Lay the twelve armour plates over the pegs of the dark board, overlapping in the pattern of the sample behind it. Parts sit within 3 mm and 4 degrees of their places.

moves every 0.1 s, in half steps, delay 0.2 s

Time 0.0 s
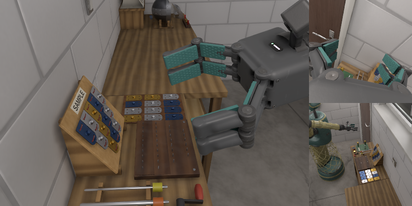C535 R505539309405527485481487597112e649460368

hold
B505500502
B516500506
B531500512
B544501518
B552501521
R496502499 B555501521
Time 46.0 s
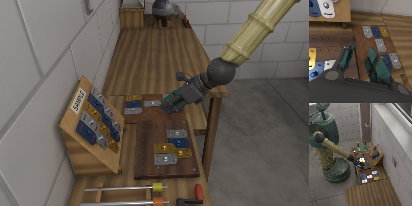C535 R511622427434571525536500593040e620484414

R509522553e515532519
R504526526
R500524506502502501500
R501516498
R501508498
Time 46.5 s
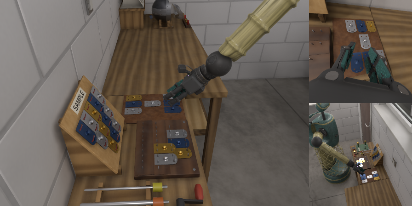C535 R514627445435572525536500593040e626491419

hold
hold
R499500498
hold
hold
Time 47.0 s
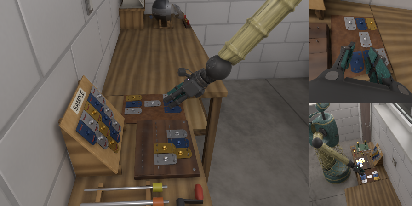C535 R514629445435571526537500593040e626494420

hold
R499506498
R499514498500498500500
R498520499
R498518499
R501512498
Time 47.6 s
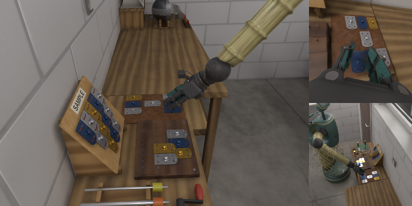C535 R514632445435571526536500593040e625495421

R501506498
R500502500
hold
hold
hold
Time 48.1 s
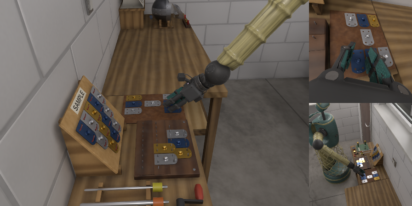C535 R514634445435571526536500593040e625498422

R499498498500500500460
hold
hold
hold
hold
hold
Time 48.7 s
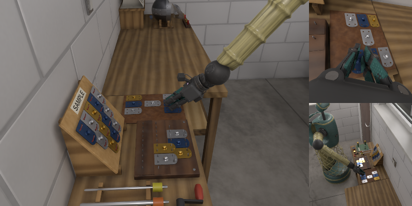C535 R514634445435571525536500593012e625498422

R500498500
R500488500
R501474498
R500454494
R496444484
R489448455e483444468
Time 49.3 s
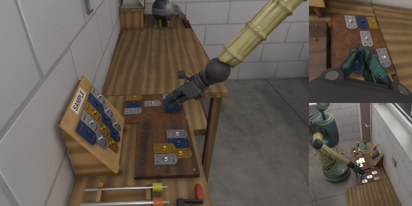C535 R514631445435571525536500593012e626496421

R482462428500498500500e468448467
R479480412e461460471
R479492406500498500500
R479500404500496500500
R479502406
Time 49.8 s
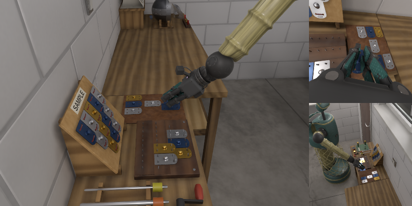C535 R510621429434571525535500594012e621483414

R477502405e446486477
R478502408498498499500e443484474
R481504419
R486512437
R492520464
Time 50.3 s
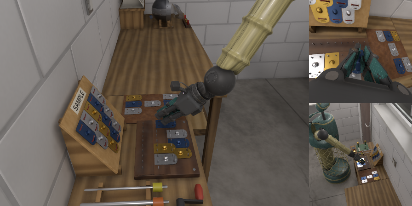C535 R504621405434571524534500594012e607479408

R498522485
R499516496
R501510498
R500504500
R500502500
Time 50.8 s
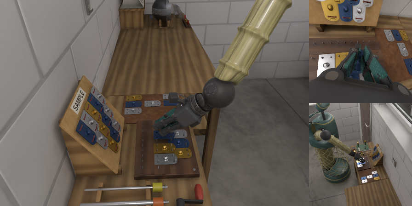C535 R503626398434571523533500594012e601482408

hold
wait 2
R500502500
R500506500
R500510500500498500500
R500512500
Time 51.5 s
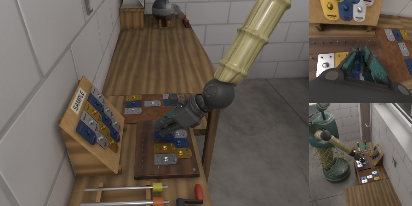C535 R503627398434571523533500594012e600483408

R500510500
R501510498
R501508498
R500506500
hold
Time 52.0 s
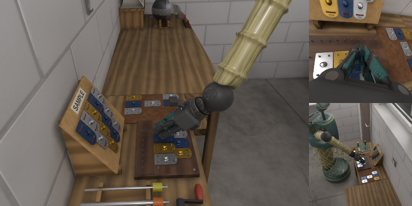C535 R503629398434571522533500595012e600486410

hold
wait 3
R499502498
hold
hold
hold
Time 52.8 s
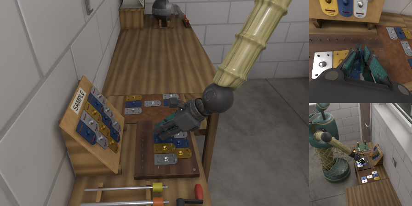C535 R503630398434571523533500595012e600487410

R500502500500500500528
hold
hold
hold
hold
hold
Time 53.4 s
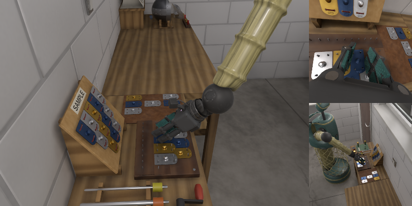C535 R503631398434571523533500595040e600487411

R501492498
R501482498e500480485
R493470508e503470482
R482462524
R470466545
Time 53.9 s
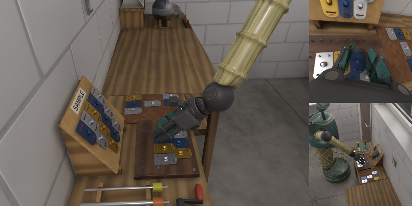C535 R503628398434571522532500595040e600485409

R456480568501500502500
R446492580
R443498583501498502500e489522509
R443498583
R445498584501498502500
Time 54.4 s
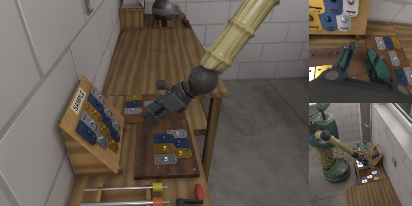C535 R492623414433571523532500595040e601483408

R445498584
R447500584
R450506575501500502500
R459516559
R473524540
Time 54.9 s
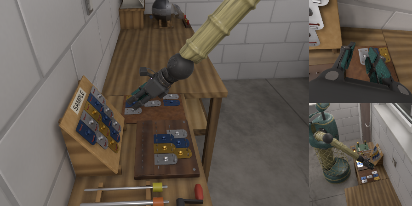C535 R477623437432570522531500595040e596491411

R488526519
R496522505
R500514500
R501508498
R501504498
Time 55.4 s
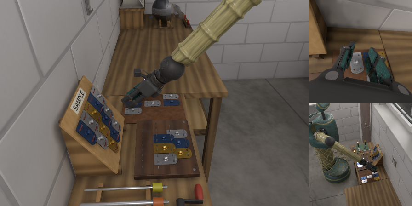C535 R472628444431569522531500595040e593500415

hold
R499500498
hold
hold
hold
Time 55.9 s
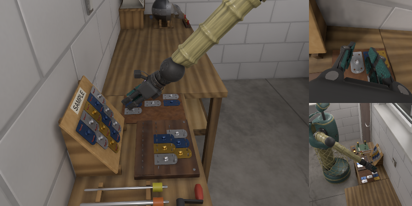C535 R472630444431569522531500595040e593502415

R501506498500498500500
R501516498
R500520500
R498518499
R500514500
R500508500
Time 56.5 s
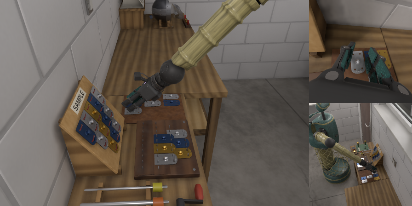C535 R472632444431569522530500595040e593504417

hold
hold
hold
R501498498500500500460
hold
R500500500
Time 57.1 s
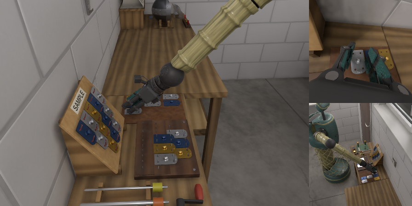C535 R472634444431569522530500595040e593506417

hold
hold
hold
R501492498
R501480498
R501460496e501460484
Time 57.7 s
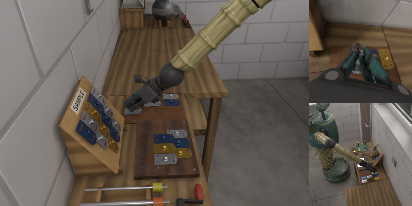C535 R472634444431569522530500595012e593506417

R508442488
R524442468
R549458442500502500500
R567478424500504500500
R573492418e533456487
